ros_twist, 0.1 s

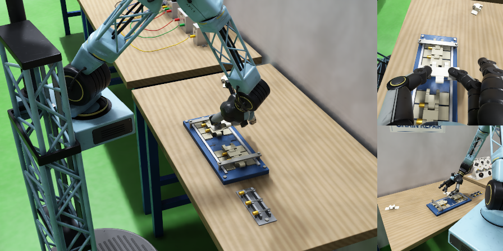R 505 -172 114, 12 66 -74, 99 -15 2, 38, tips 0 -32 176, 30 96 176, 0 30 178, -30 95 176. Base. Camera -426 -1474 1138, 43 72 -55, 85 -52 -2

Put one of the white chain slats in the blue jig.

twist: {linear: {x: -0.046, y: -0.067, z: -0.093}, angular: {x: 0.00, y: -0.03, z: -0.06}}
gripper: {position: 0.023}
thumb: {thumb_x: 0.000, thumb_y: 0.000, thumb_z: 0.000}
index: {index_x: 0.000, index_y: -0.011, index_z: 0.000}
middle: {middle_x: 0.000, middle_y: 0.013, middle_z: -0.001}
ring: {ring_x: 0.000, ring_y: 0.000, ring_z: 0.000}
cmd_vel: {linear: {x: 0.000, y: 0.000}, angular: {z: 0.00}}
